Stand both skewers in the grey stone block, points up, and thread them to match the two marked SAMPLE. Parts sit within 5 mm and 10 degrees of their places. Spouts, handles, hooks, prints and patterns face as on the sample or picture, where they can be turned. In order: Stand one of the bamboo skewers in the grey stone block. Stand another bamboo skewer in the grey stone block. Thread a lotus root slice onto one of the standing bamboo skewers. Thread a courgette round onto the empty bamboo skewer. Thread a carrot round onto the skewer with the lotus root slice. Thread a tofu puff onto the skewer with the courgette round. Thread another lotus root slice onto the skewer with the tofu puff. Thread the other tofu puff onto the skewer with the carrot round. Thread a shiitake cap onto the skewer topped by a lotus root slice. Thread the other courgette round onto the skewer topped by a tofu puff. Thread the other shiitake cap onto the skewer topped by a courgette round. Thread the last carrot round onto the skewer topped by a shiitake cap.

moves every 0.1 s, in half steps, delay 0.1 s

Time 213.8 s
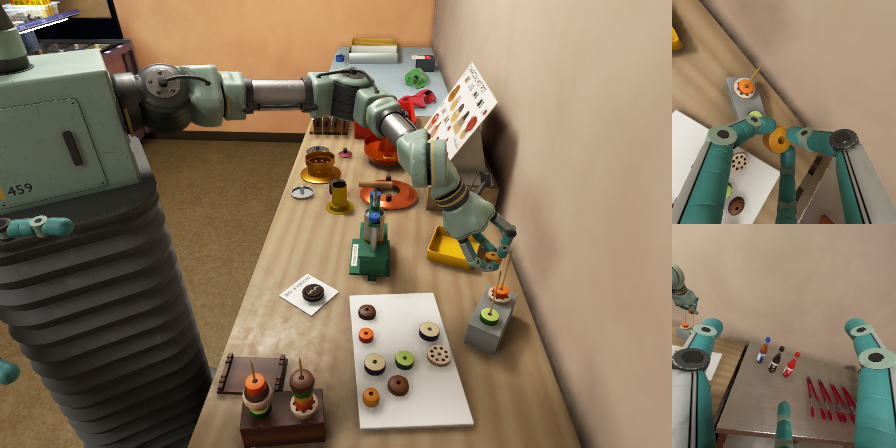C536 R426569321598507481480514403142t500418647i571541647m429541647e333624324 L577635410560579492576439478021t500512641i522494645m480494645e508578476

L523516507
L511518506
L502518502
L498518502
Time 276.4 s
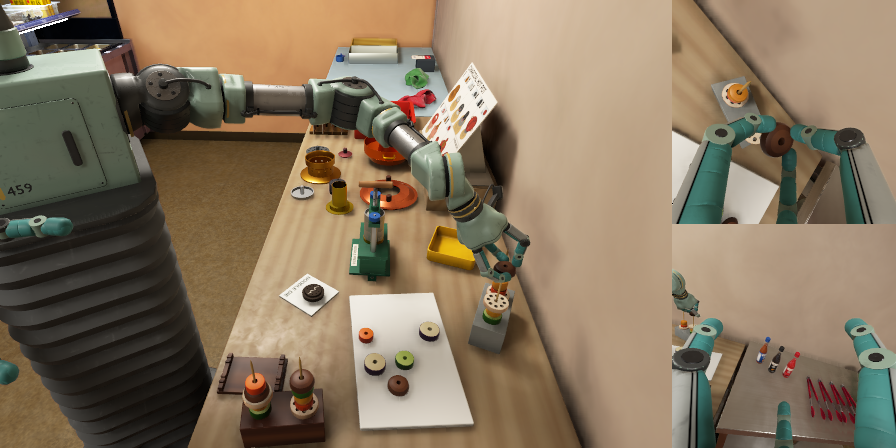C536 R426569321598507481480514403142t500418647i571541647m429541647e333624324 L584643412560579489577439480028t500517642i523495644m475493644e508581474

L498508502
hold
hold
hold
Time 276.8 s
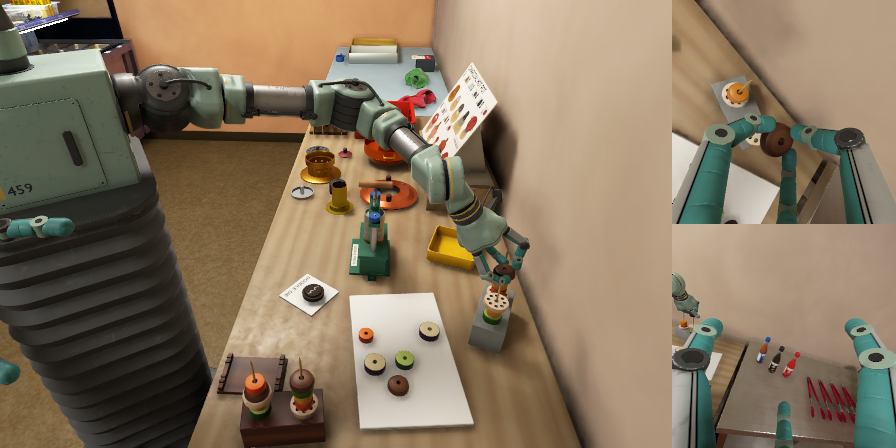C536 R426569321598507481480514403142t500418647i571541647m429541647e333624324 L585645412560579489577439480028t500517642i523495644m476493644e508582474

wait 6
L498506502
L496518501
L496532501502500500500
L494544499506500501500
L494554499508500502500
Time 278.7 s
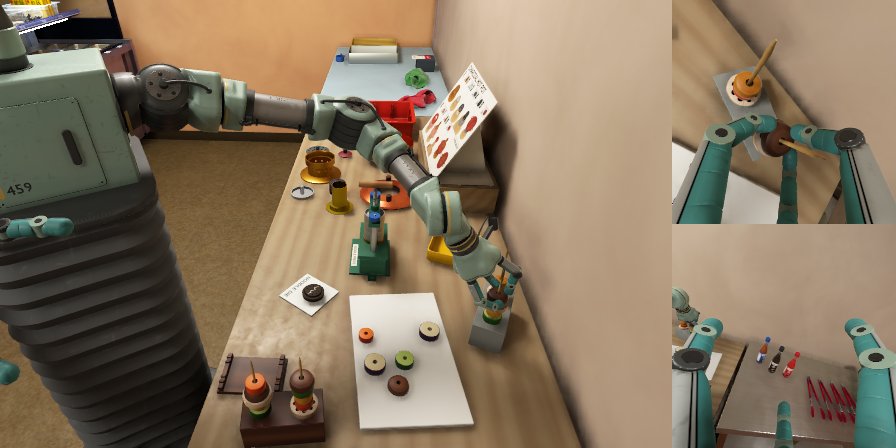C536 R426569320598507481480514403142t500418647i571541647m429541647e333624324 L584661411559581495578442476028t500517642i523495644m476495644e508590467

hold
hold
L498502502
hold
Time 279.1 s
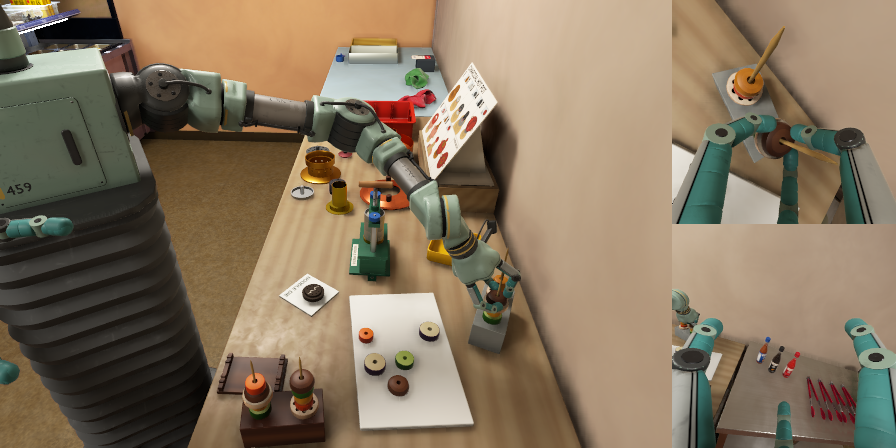C536 R426569321598507481480514403142t500418647i571541647m429541647e333624324 L584663411559580495578441477028t500517642i524495644m476496643e508590467

hold
Lm515499496
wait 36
L498500502i486502495m514501496
L500494500t500503501i488500496m511499497
L502490500t500511503i498495500m502494501
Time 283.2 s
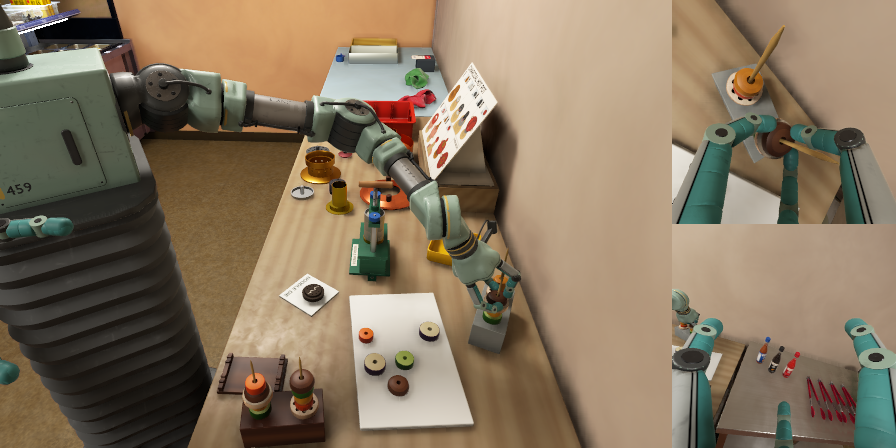C536 R426569321598507481480514403142t500418647i571541647m429541647e333624324 L584663411559581495578442476027t500517642i524496644m477497643e508591467

L504486499t500520504i508488502m491488503
L504484499t500520503i511487502m488486503
L504484499i512488502m488485503
L504486499t500506501i507492501m488487502
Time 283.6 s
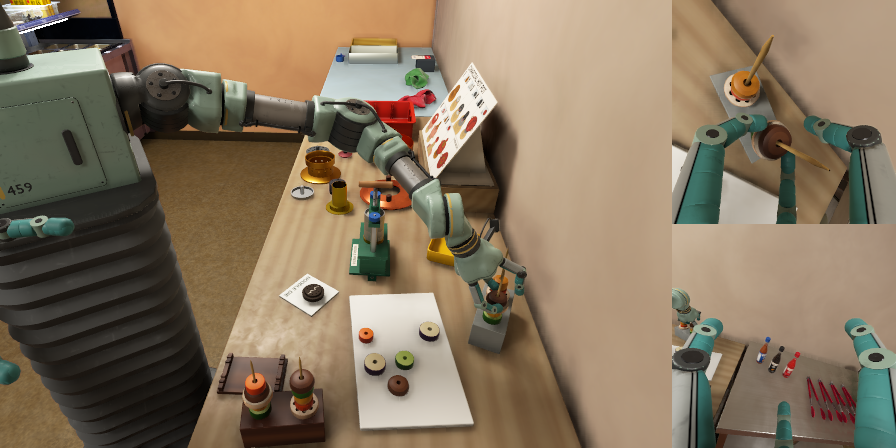C536 R426569321598507481480514403142t500418647i571541647m429541647e333624324 L585662411559581495578442476052t500536646i531485646m471489645e508590466

Li502497500m490488501
L502490500m495492501
L498470498m502500500
L496446497m504503500
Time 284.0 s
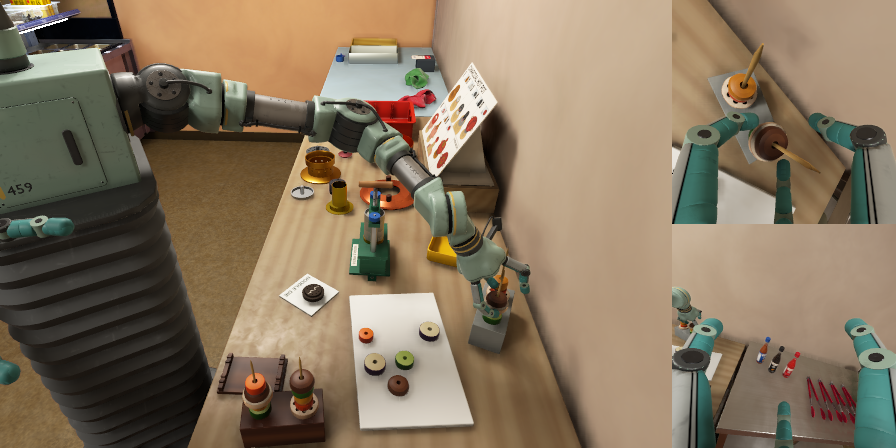C536 R426569321598507481480514403142t500418647i571541647m429541647e332624324 L586661411559581495578442476068t500540647i535480646m461476647e509590466

L495418495
L494400497t500495500i497502500m503503500
L494396499i496502500m504503500
L488400500500498500500i496502500m504503500
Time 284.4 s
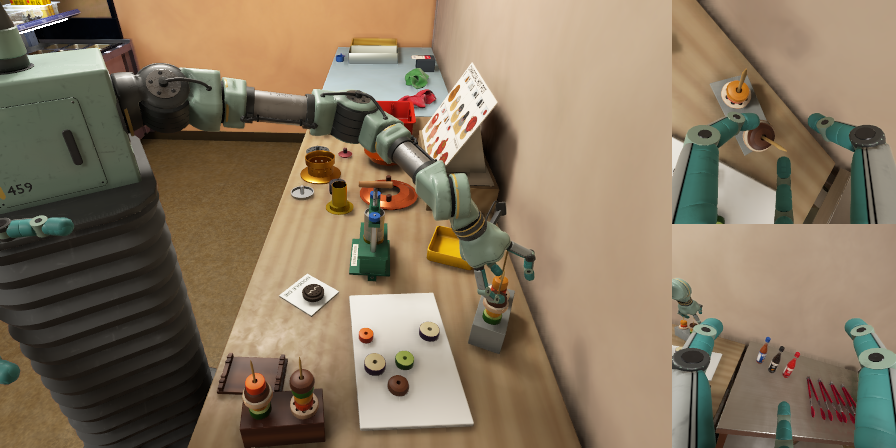C536 R426569321598507481480514403142t500418647i571541647m429541647e332624324 L586649410559580495578442476062t500538647i534481646m465480647e509586468

L469414494500490500500i499501500m502501500
L445432487500480500500t500494499i494503499m507504499
L425468475500468500500t500499500i499501500m502501500
L412506469500460500500t500501500
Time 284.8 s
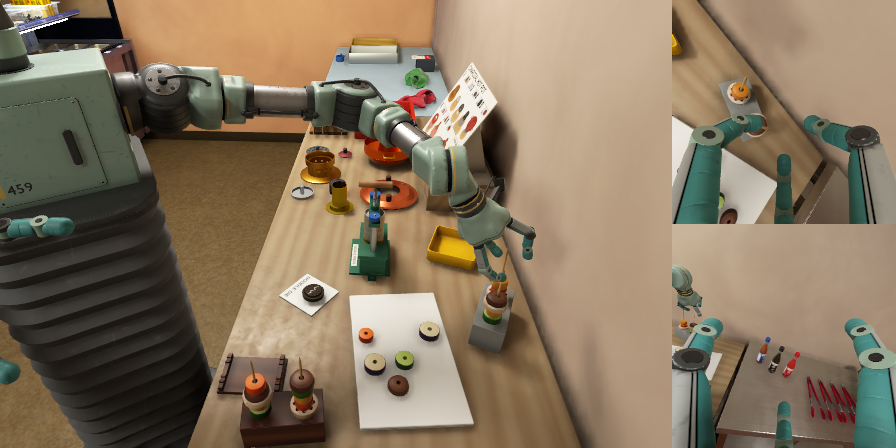C536 R426569321598507481480514403142t500418647i571541647m429541647e332624324 L581636409559581498579442481052t500533646i530483646m470483647e509581470

L407542464500454500500
L408560462500454498500
L408570462500452498500
L410570462501454496500
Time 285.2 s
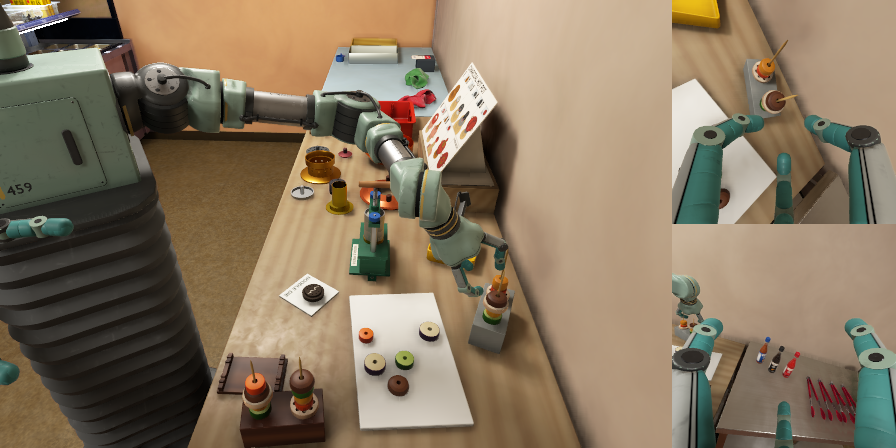C536 R426569320598507481480514403142t500418647i571541647m429541647e332624324 L567642404558580513581442500054t500535647i530483646m470483647e510585464

L410570462499452494500
L410570462500454492500
L410570460500452490500
L410572460502454490500
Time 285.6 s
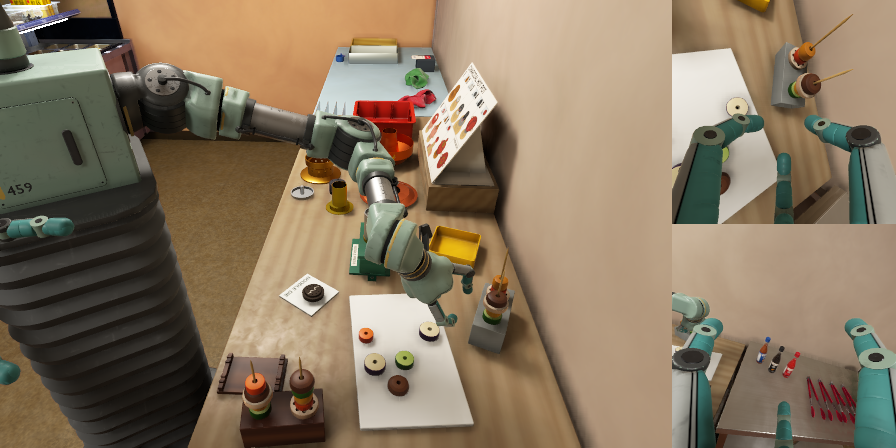C536 R426569321598507481480514403142t500418647i571541647m429541647e333624324 L553654398555579527577439520054t500535647i530483646m470483647e509594453

L412574462502454488500
L413574465503456486500
L422578471503458486500
L435578479501462486500
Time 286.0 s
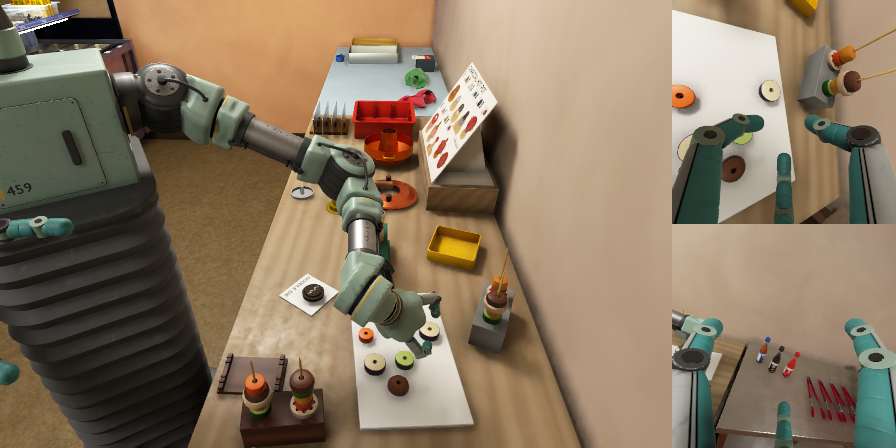C536 R426569320598507481480514403142t500418647i571541647m429541647e333624324 L540666392552575541565434537054t500535647i530483646m470483647e505604438

L458574494500470490500
L480564506500480492500
L494542509
hold
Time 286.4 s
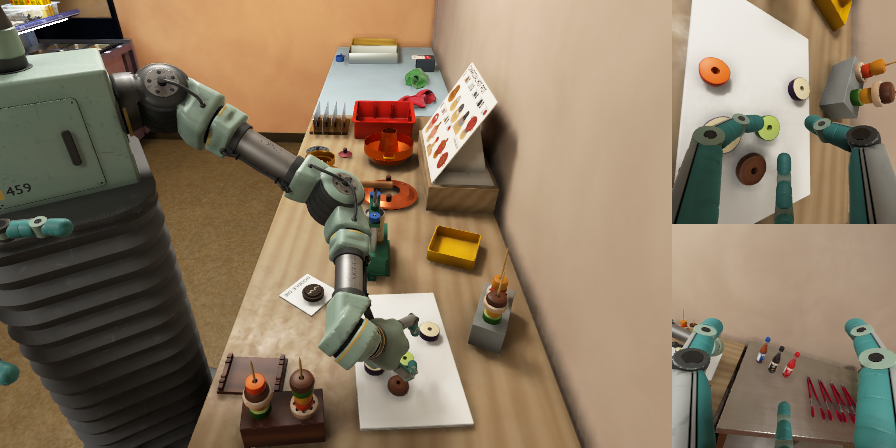C536 R426569320598507481480514403142t500418647i571541647m429541647e333624324 L533678391549572550555430547054t500535647i530483646m470483647e500612429

L499506504500500500500
hold
L498496502
hold
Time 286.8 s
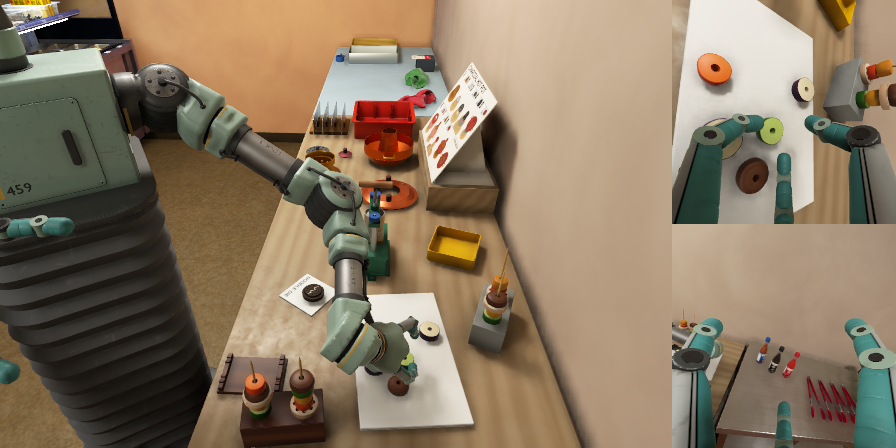C536 R426569321598507481480514403142t500418647i571541647m429541647e333624324 L534680392548572550554430547054t500535647i530483646m470483647e499614428

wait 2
L508504512
L517516520
L518528522
L511532514498500500500
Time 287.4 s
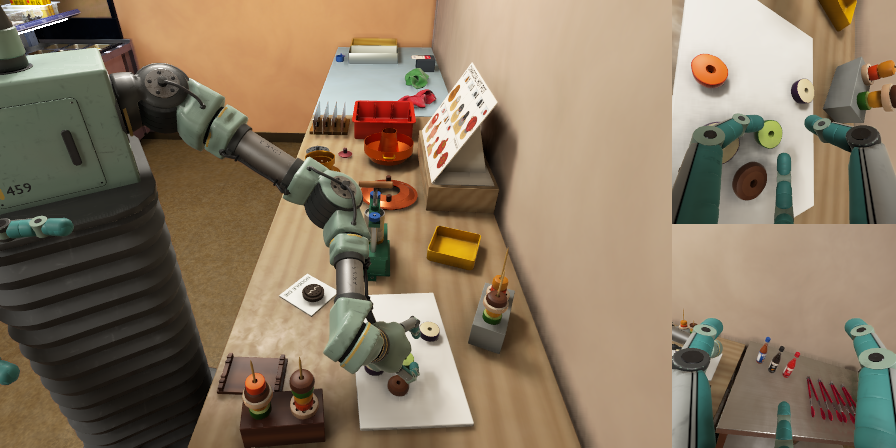C536 R426569320598507481480514403142t500418647i571541647m429541647e333624324 L535682393548572550554430547054t500535647i530483646m470483647e499614429

L503524507
hold
L498502502
Lt500496500i497502500m504502500
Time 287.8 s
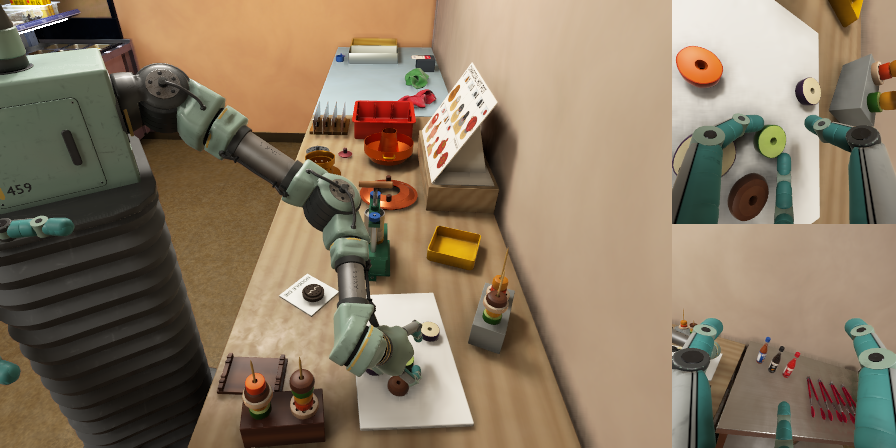C536 R426569321598507481480514403142t500418647i571541647m429541647e333624324 L536686394548572550554431547054t500535647i530483646m470483647e498615429

Lt500488500i490505500m511506500
Lt500488500i490505500
Lt500488500i490506500m511506500
Lt500500499i497501499m504501498
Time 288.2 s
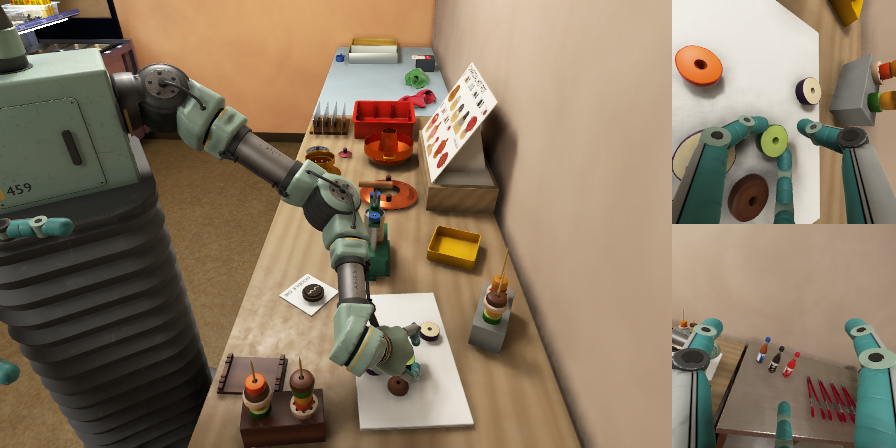C536 R426569321598507481480514403142t500418647i571541647m429541647e333624324 L536686394548572550554431547039t500524647i526486647m475487648e498616429

Lt500499498i492503496m509504495
Lt500495495i485506492m516507491
Lt500491495i482508491m519508491
Lm518506492
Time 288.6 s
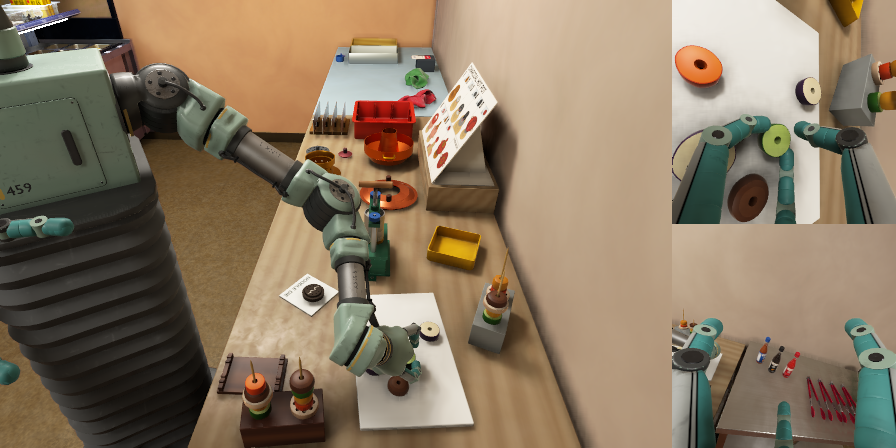C536 R426569320598507481480514403142t500418647i571541647m429541647e333624324 L536686394548572550554431547032t500520643i525490646m476491646e498616429

Lt500497499
Li483504494
hold
hold
hold
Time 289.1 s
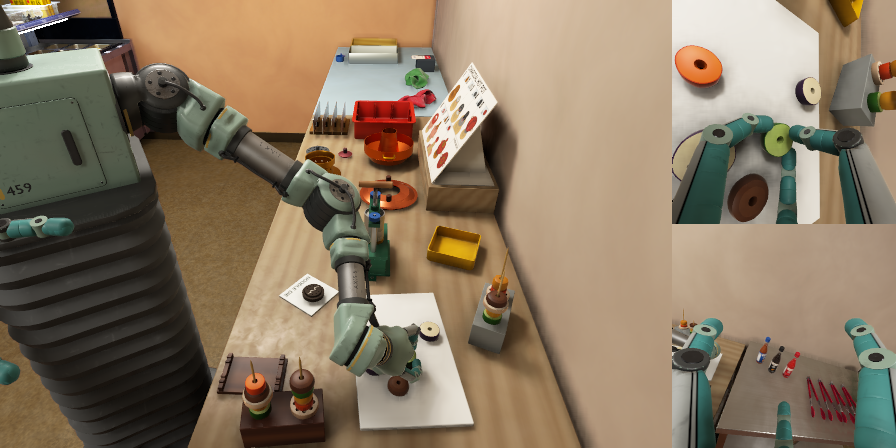C536 R426569321598507481480514403142t500418647i571541647m429541647e333624324 L536686394548572550554431547028t500515641i525492645m476494645e498615429

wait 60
L499478504
L503458507500504502500
L513434515497512504500
L523422527496522509500
L535414539496532511500
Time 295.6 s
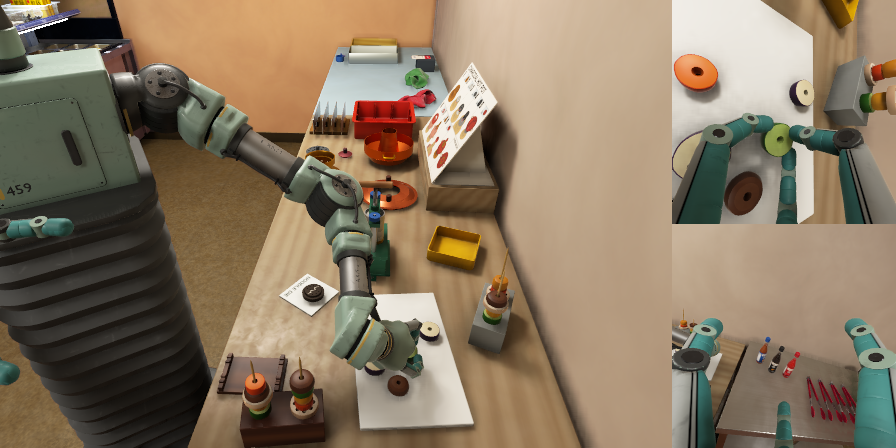C536 R426569320598507481480514403142t500418647i571541647m429541647e333624324 L537682395549573549556431547028t500515641i525492645m476494645e500613432

L543416549495540513500
L551418555495546513500
L552424557497550514500
L554426557498552512500
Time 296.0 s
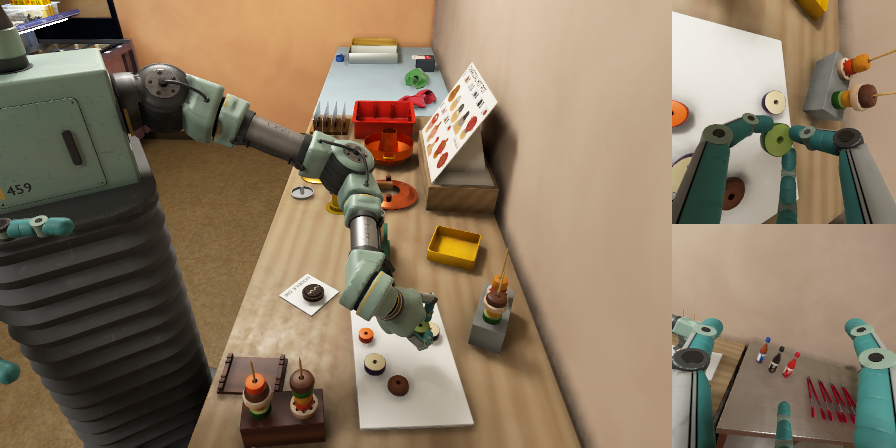C536 R426569321598507481480514403142t500418647i571541647m429541647e333624324 L544669401552577537568437536028t500515641i525492645m476494645e506603447

L554428555496552511500
L554430555496552509500
L554430555497552507500
L554430557497552504500
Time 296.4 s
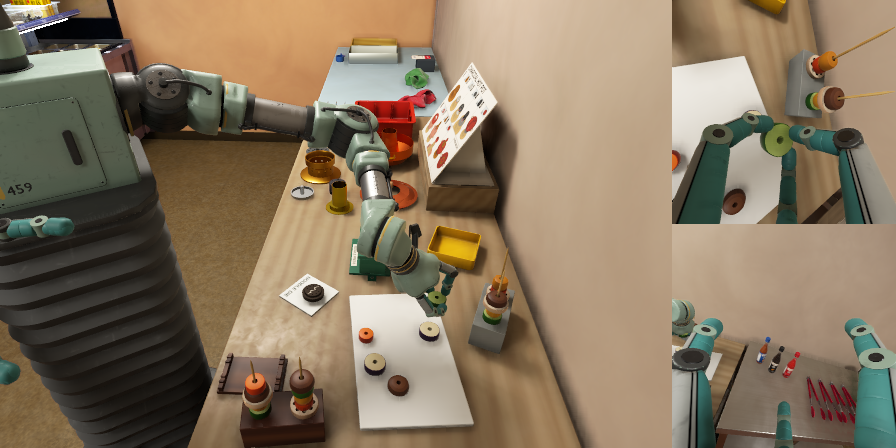C536 R426569321598507481480514403142t500418647i571541647m429541647e333624324 L553658410555581520580442517028t500515641i525492645m476494645e509591465

L554430557497552504500
L554432557498552502500
L554432555496552499500
L556432556496552497500
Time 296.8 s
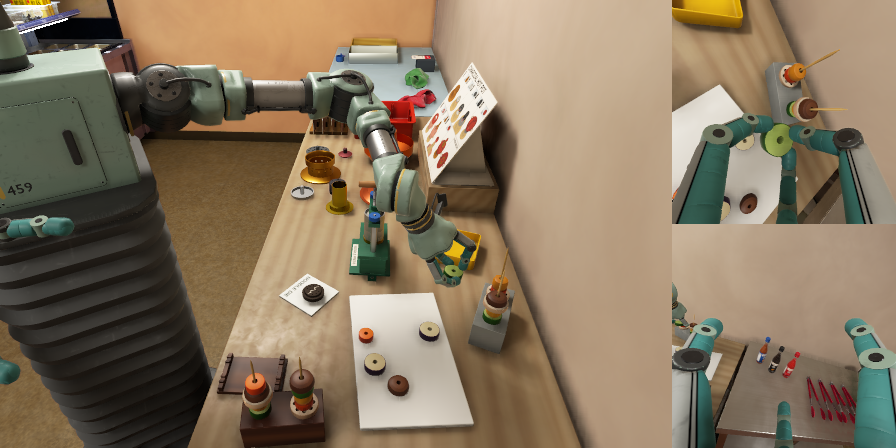C536 R426569321598507481480514403142t500418647i571541647m429541647e332624324 L562648418556583503583444494028t500515641i525492645m476494645e507577480

L556434556497552495500
L558440550497550495500
L559450544495546493500
L557470529495538493500
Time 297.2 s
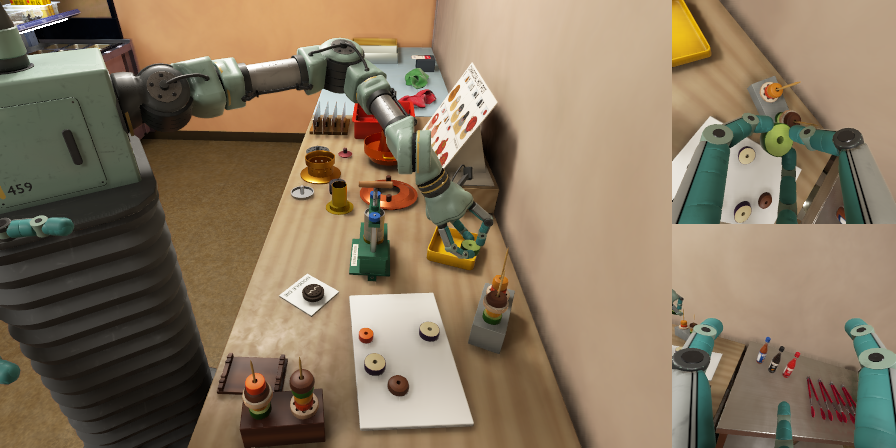C536 R426569321598507481480514403142t500418647i571541647m429541647e332624324 L571638426556582486577443473028t500515641i525492645m476494645e503565490

L551490518497528493500
L535500507499518496500
L518502501
hold
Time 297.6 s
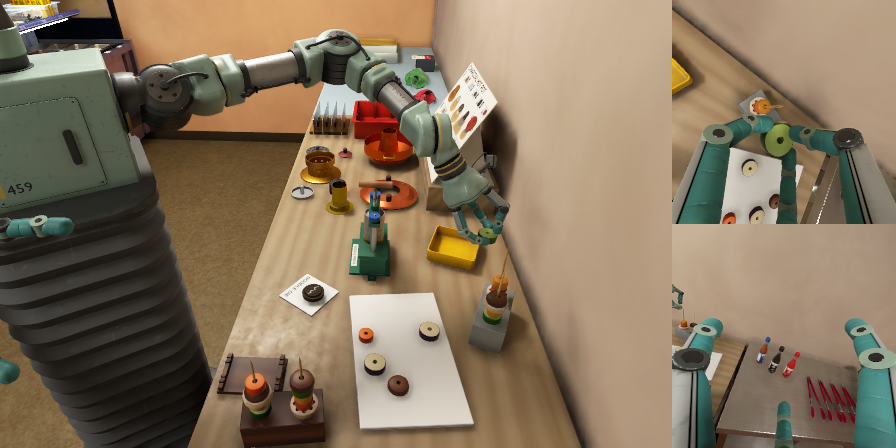C536 R426569321598507481480514403142t500418647i571541647m429541647e332624324 L580636430555580475570440461028t500515641i525492645m476494645e502563492

hold
hold
hold
hold
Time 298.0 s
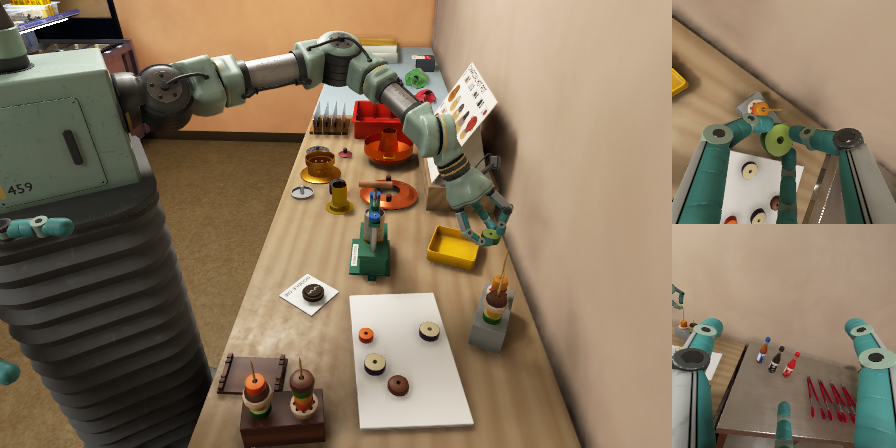C536 R426569321598507481480514403142t500418647i571541647m429541647e332624324 L581636429554580474569440459028t500515641i525492645m476494645e502563491

hold
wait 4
L500496502
L512496500
L527498497
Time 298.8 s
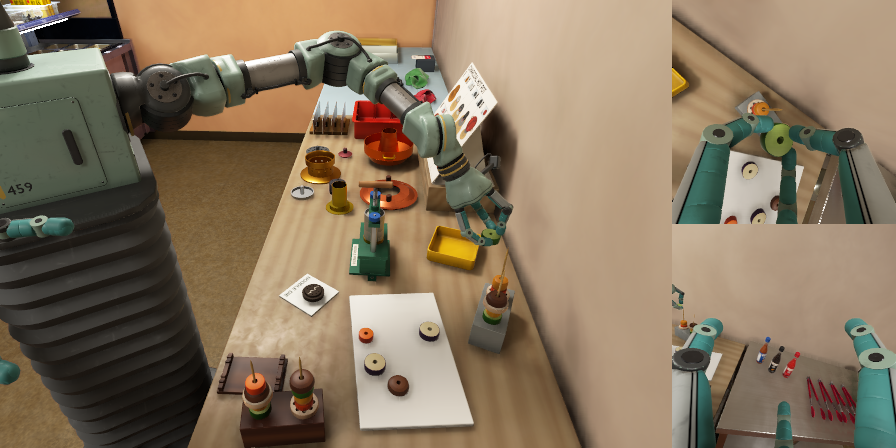C536 R426569321598507481480514403142t500418647i571541647m429541647e332624324 L581636430554580474569440459028t500515641i525492645m476494645e502563491

L538500495
L544502494
L540508493
L533512496
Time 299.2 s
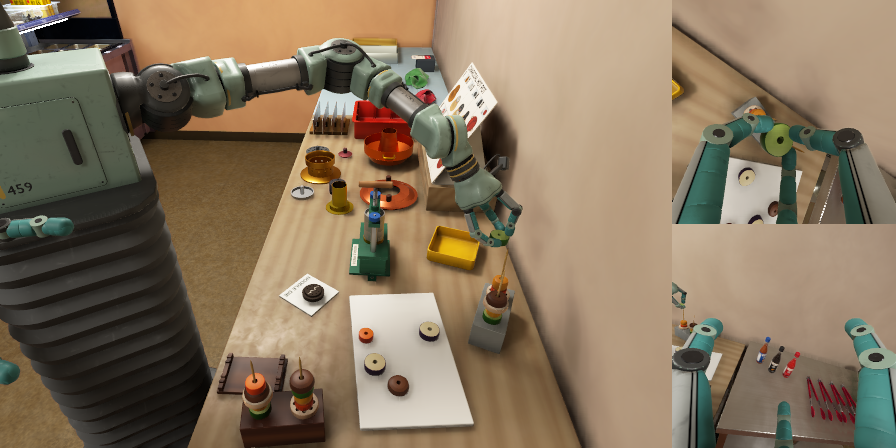C536 R426569321598507481480514403142t500418647i571541647m429541647e332624324 L587636429554580474569440459028t500515641i525492645m476494645e503567488

L519518498
L508518500
L502516500
L498516502
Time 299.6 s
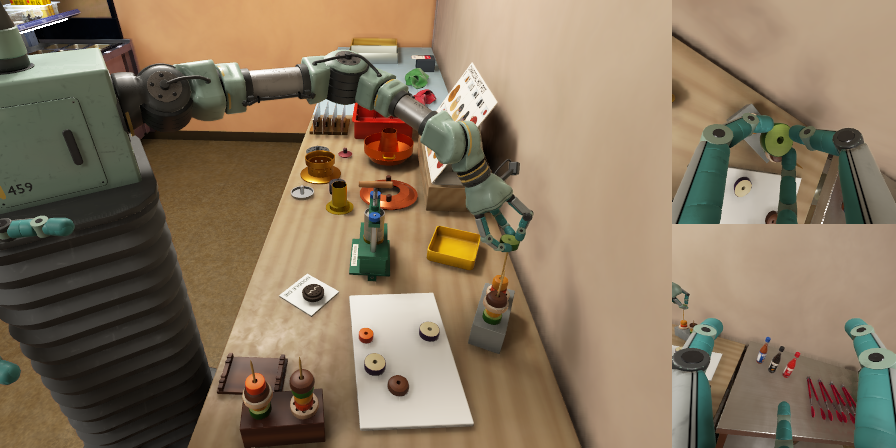C536 R426569321598507481480514403142t500418647i571541647m429541647e332624324 L591639428554580474569440460028t500515641i525492645m476494645e505571485

L496516501
L496516501
L496516501
L496518501m517501494
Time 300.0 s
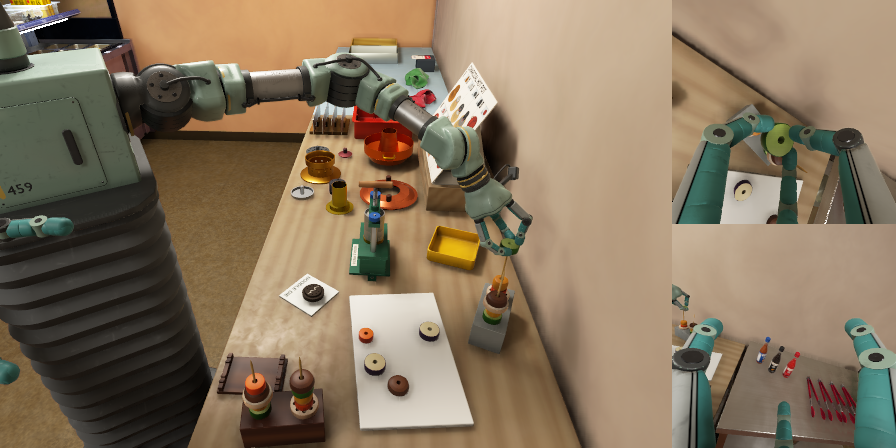C536 R426569321598507481480514403142t500418647i571541647m429541647e332624324 L592642428555579474569439460027t500515641i525494644m476495644e505572484

L498518502
hold
hold
hold
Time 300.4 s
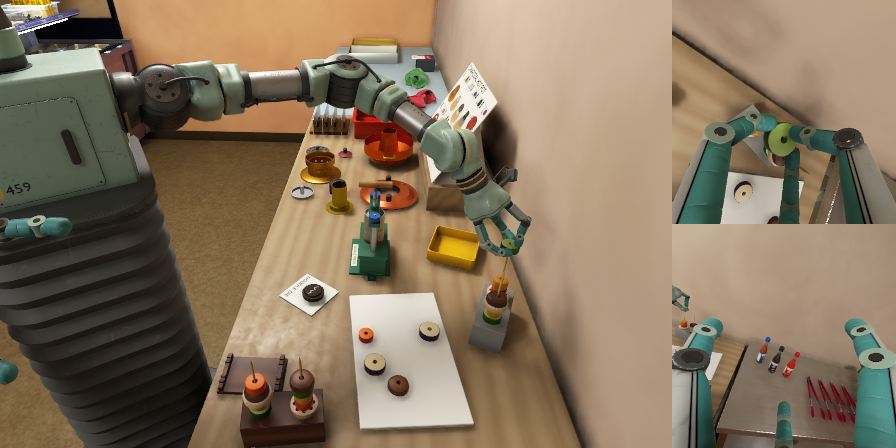C536 R426569321598507481480514403142t500418647i571541647m429541647e333624324 L591643428555579474568439460026t500515642i525497643m477499643e506573484

Li484498496
hold
Lt500495498i479501493m522499493
L496514499t500494497i477502492m523500492
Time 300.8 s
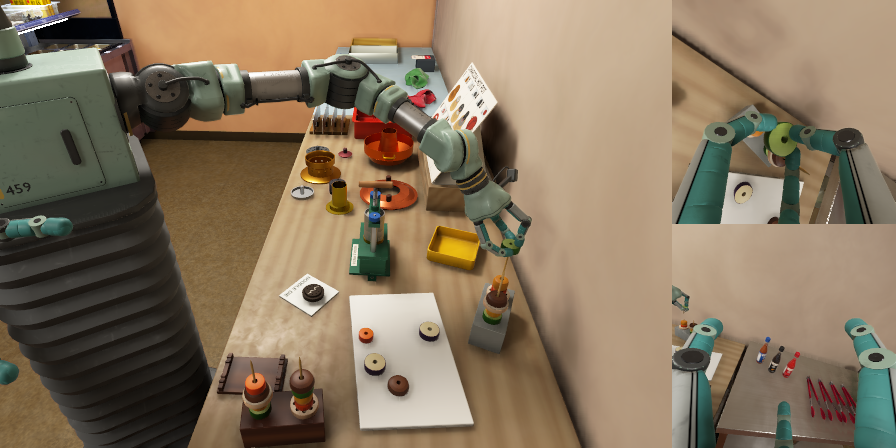C536 R426569321598507481480514403142t500418647i571541647m429541647e333624324 L592643428555579474568439460027t500515642i525497643m477499643e506573484

L496516499500500500500i477502491
L494518501m523500491
L494518501500500498500i476500491
L494520501498502498500i476499492
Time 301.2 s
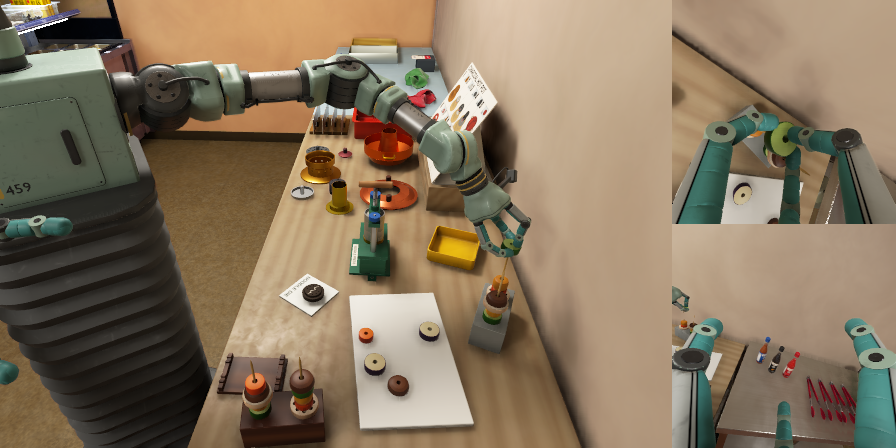C536 R426569321598507481480514403142t500418647i571541647m429541647e333624324 L592643428556579473568438460025t500513641i524499642m477500643e506573484

L494520501499502496500
L496522501499502496500i476498492
L496524501499500496500m524498491
L496526501499500496500m524497492
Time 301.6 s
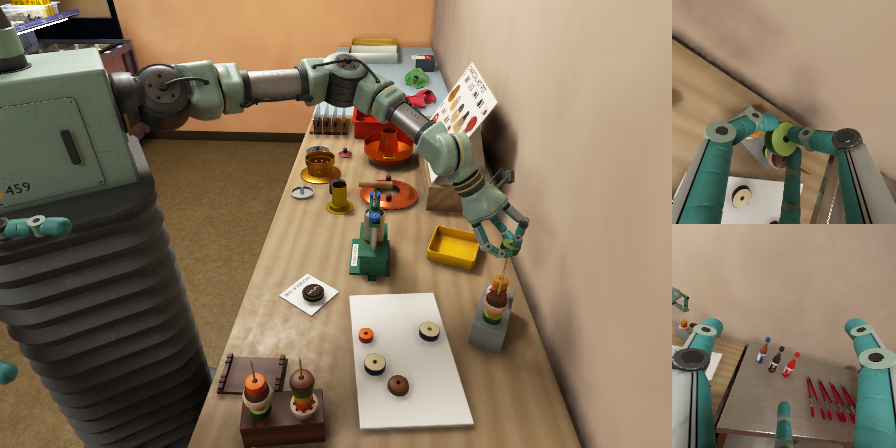C536 R426569321598507481480514403142t500418647i571541647m429541647e333624324 L591644428558576472566436461025t500513641i524499642m477501642e505573484

L494526501497500495500i477500492m523499492
L494528501
L496530501498502498500
L496530501
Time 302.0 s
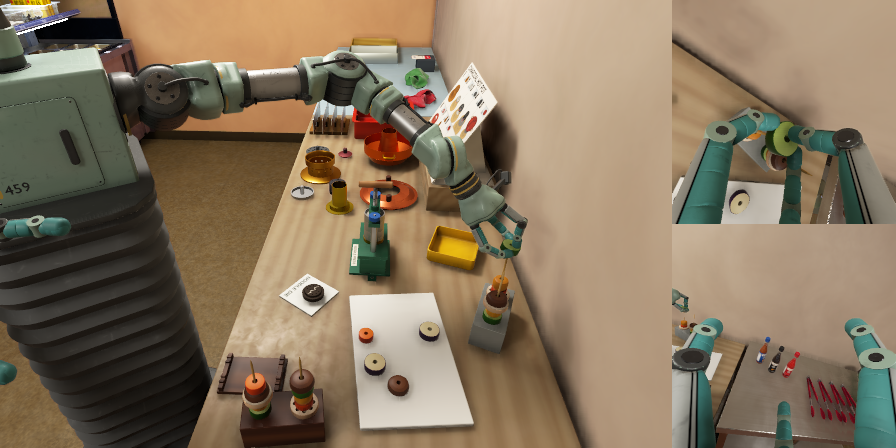C536 R426569320598507481480514403142t500418647i571541647m429541647e333624324 L591644428561574470563432463025t500514641i524501642m477502642e505572485

L496530501500502498500
L496530501
L496530501
L496532501502500502500
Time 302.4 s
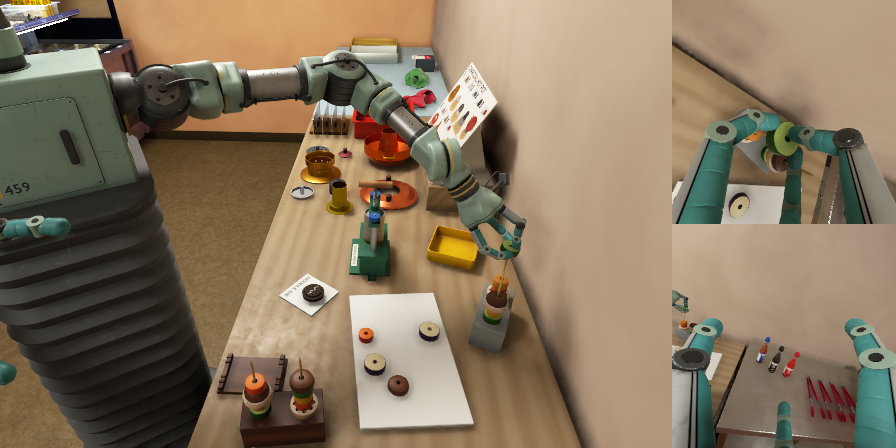C536 R426569320598507481480514403142t500418647i571541647m429541647e333624324 L591645428562572469562431463025t500514641i524501642m477502642e505572485

L496532501
L496532501
L496532501
L496532501
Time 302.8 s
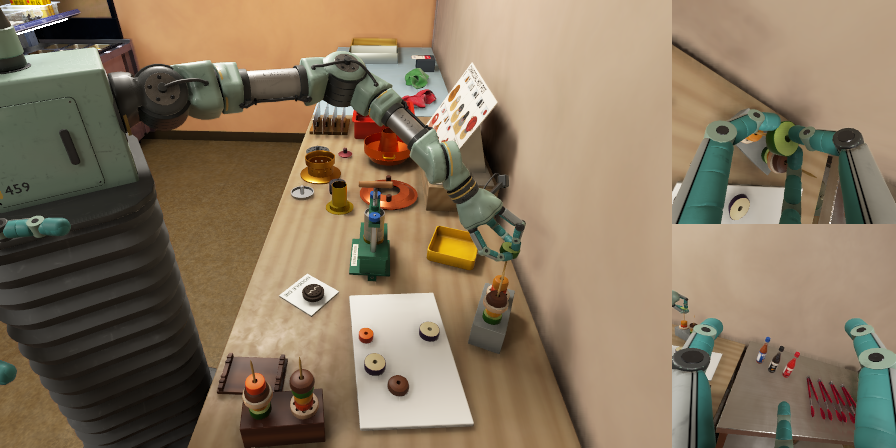C536 R426569320598507481480514403142t500418647i571541647m429541647e333624324 L591646428563572469562430463025t500514641i524501642m477502642e505573485

hold
hold
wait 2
L498510500t500497499i490502497m510502497
L500494500t500499500i499500500m501500500
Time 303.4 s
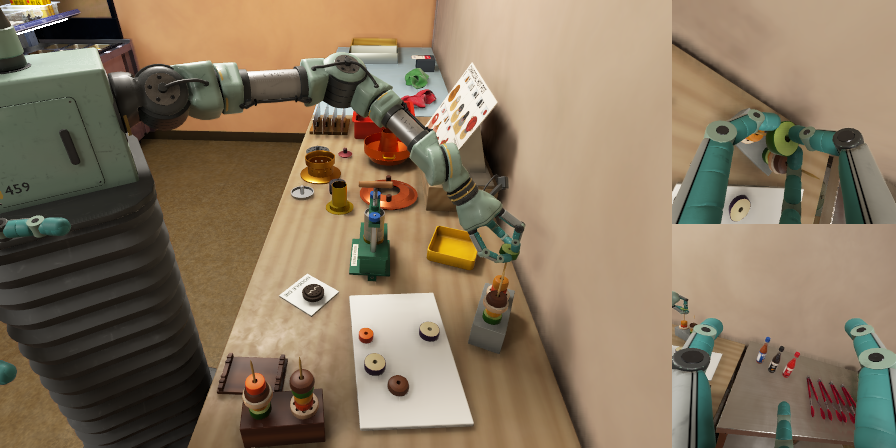C536 R426569320598507481480514403142t500418647i571541647m429541647e333624324 L591647428563572469562430463025t500515641i524501642m477502642e505573485

L502478498t500501500i501499500m499499500
L504466499t500502500i502497500m498497500
L502466498t500504500i502497500m498497500
L500472498t500510502i505493501m495493501
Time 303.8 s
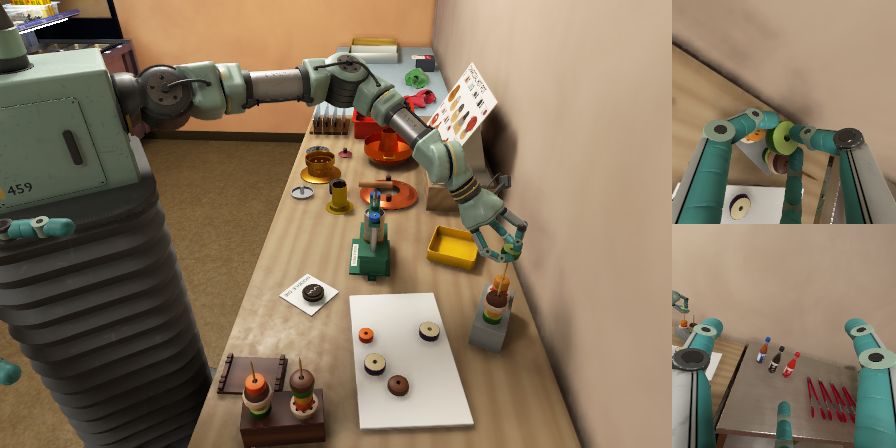C536 R427569320598507481480514403142t500418647i571541647m429541647e333624324 L592646428561573470563432462030t500516641i527500642m474502642e505572485

L498484498t500513503i504488503m496487503
L500492498t500512504i502488504m496487504
Lt500509503i500490503m499489503
Lt500505502m500493502
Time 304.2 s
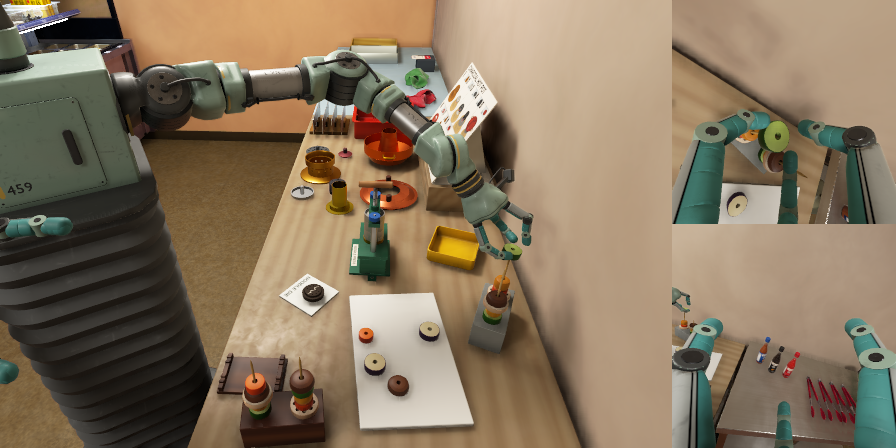C536 R426569321598507481480514403142t500418647i571541647m429541647e332624324 L593643428561573470563432462045t500528644i530490645m471490645e505572485

L498498500t500503501i499497501
Li500498500m500498500
hold
Lt500501500i500499500
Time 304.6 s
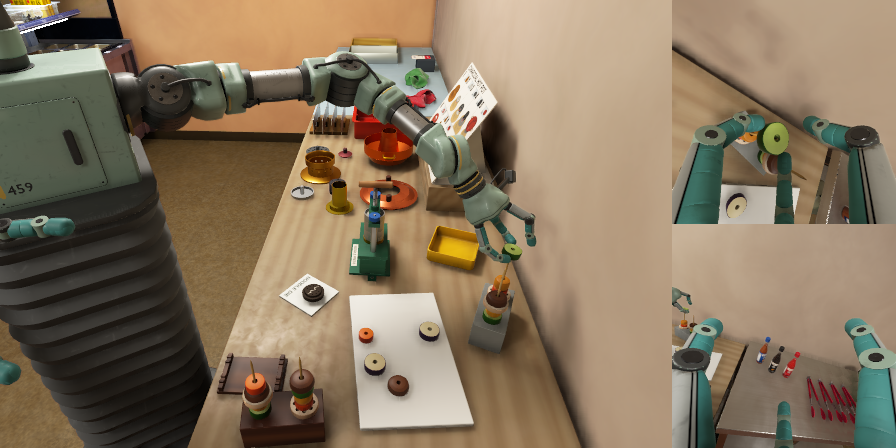C536 R427569321598507481480514403142t500418647i571541647m429541647e332624324 L593643427561573470563432462051t500533646i530484647m471484647e505572485

hold
Lm500499500
L498492502
L498488502
L498482502
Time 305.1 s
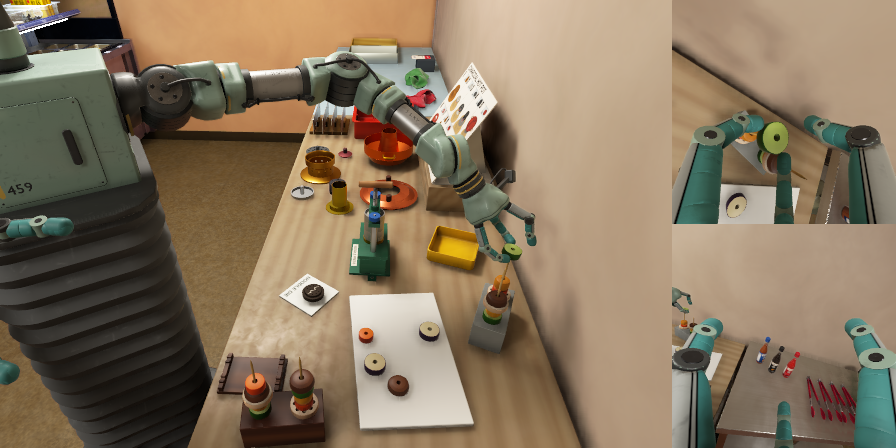C536 R426569321598507481480514403142t500418647i571541647m429541647e332624324 L593643427561573470563432462053t500534646i530483646m471483647e505572485

L496480501
L496480499
L496480499
L496482501t500495500i495503500m505503500
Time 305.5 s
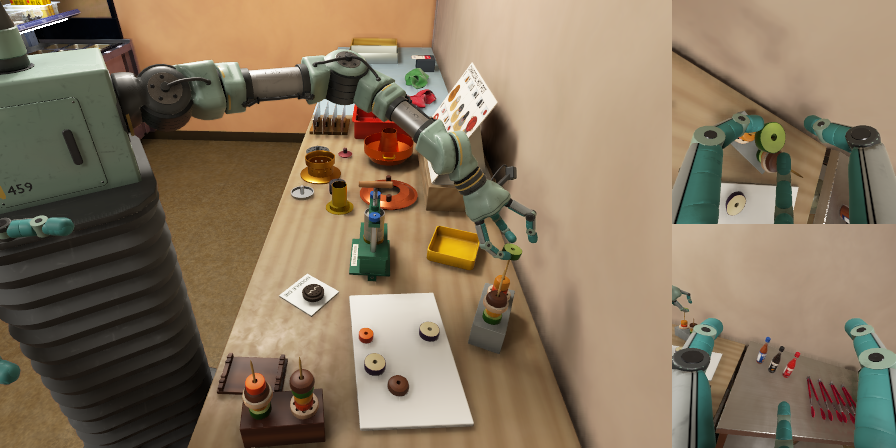C536 R426569321598507481480514403142t500418647i571541647m429541647e332624324 L593641428561573470563432462053t500534646i530483646m471483647e505571486

L496486501500500502500t500489500i490506500m510506500
L496492501501500504500t500488500i490506500m510506500
Lt500488500i489506500m510506500
L496498501503500505500t500488500i489506500m510506500
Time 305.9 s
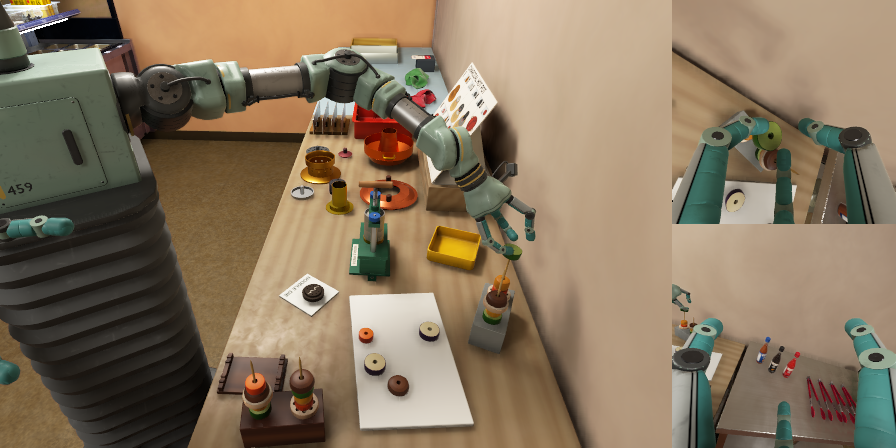C536 R426569321598507481480514403142t500418647i571541647m429541647e332624324 L593639428561574470563432462035t500525646i523487647m478487647e505570486

Lt500497499i495503498m505503498
L495498503503500505500t500499500i499501500m501501500
L495498503501500504500t500498500i497502499m503502499
L495498503501500504500t500489497i488507495m512507495
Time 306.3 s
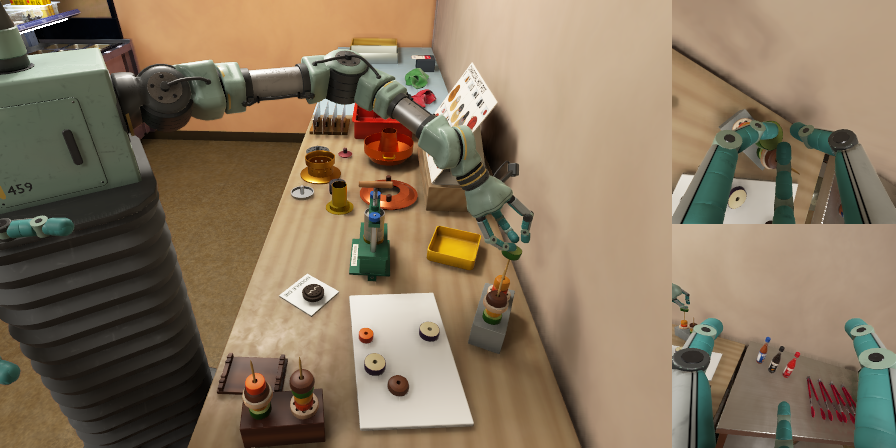C536 R426569321598507481480514403142t500418647i571541647m429541647e332624324 L593639428559575471565434461018t500517646i514492646m486492646e505571485

L496498501501500504500t500500501i500500501m500500501
L496498501503500505500t500499499i498501499m502501499
L496498501503500505500t500493497i492504496m508504496
L496498501503500505500t500499500i500500501m500500501
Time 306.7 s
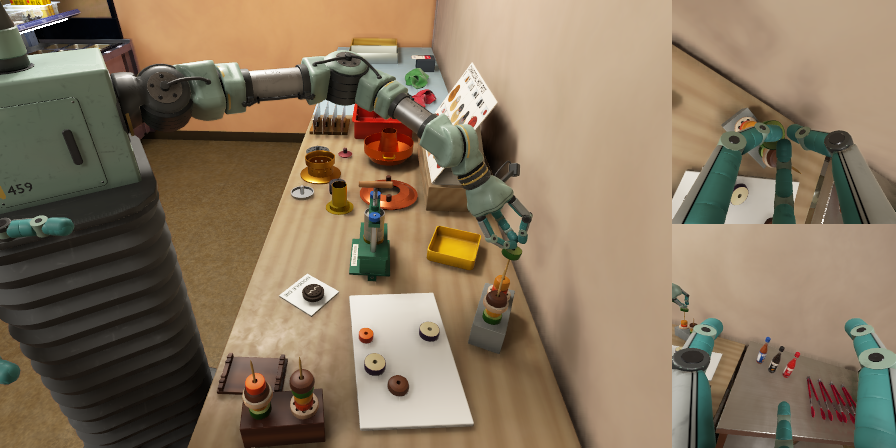C536 R426569321598507481480514403142t500418647i571541647m429541647e332624324 L593639428557577472567437461010t500514646i511494645m489494645e505571485

L498498502501498504500t500495498i493504497m506504497
L498498502501498504500t500504502i505497503m495497503
L498500502
L496502501t500504502
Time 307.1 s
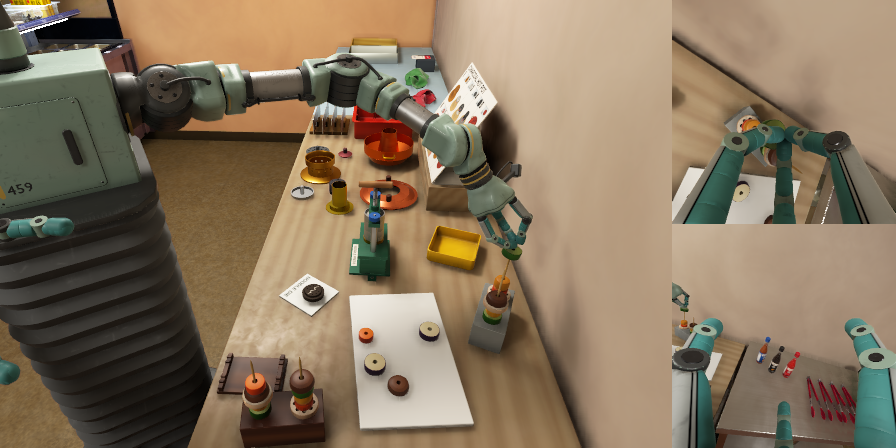C536 R426569321598507481480514403142t500418647i571541647m429541647e332624324 L593640428555579473568439460001t500510644i507496644m493496644e505572484

L496504501
L496506501
L496506501
L496506501
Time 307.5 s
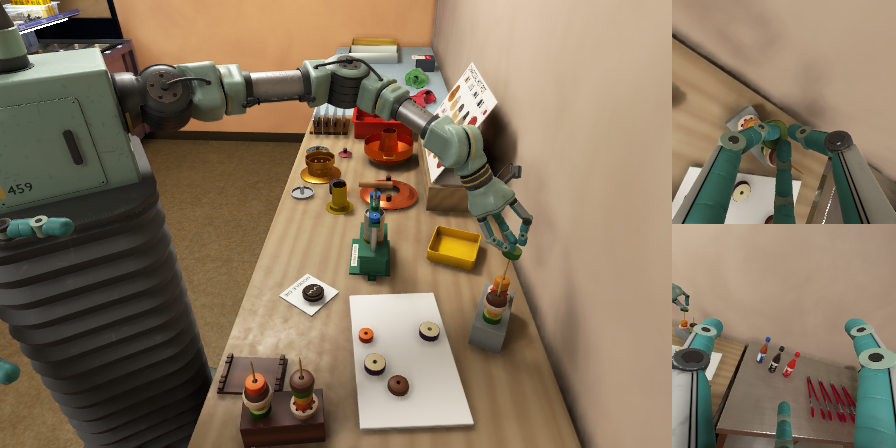C536 R426569321598507481480514403142t500418647i571541647m429541647e332624324 L593641428554580474569440460011t500513646i512493646m489493646e506573484

L496506501
L498508502
L498512502
L498514502
